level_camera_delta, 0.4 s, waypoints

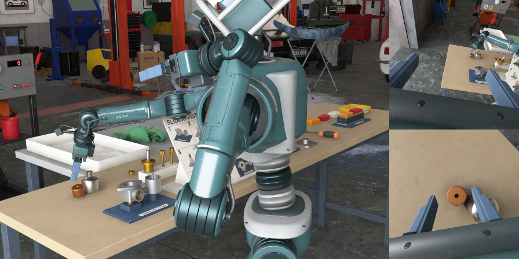R -430 565 1703, -32 94 9, -17 -15 98, 57. L -64 147 1090, -72 29 63, 67 7 74, 110. Base. Camera 659, -1 24 97, 100 2 0

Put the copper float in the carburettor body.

R505550509503481500500 L500500500 B500500500
